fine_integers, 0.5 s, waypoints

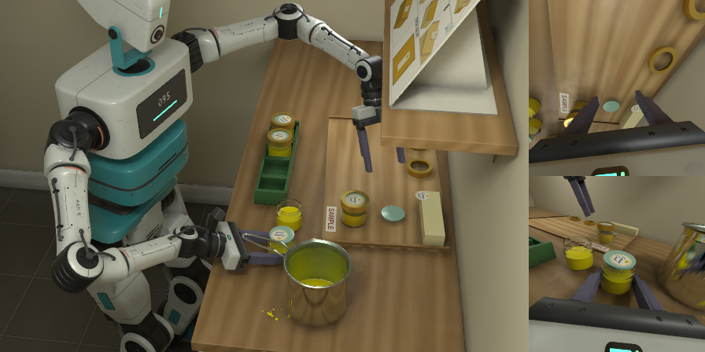R 486 -28 21, 67 66 -34, 70 -71 0, 65. L 615 325 98, 33 -23 -92, 67 74 5, 86. Base. Camera 1087 -1220 1290, -38 69 -61, 88 47 -1
48598,-2767,2146,-20965,-8648,-14673,6509,61504,32547,9796,9910,25547,-1360,8610,0,0,0

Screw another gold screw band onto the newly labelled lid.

48608,-2754,2148,-20961,-8641,-14670,5400,66110,43412,8198,5345,25607,-1248,8610,0,2,-2
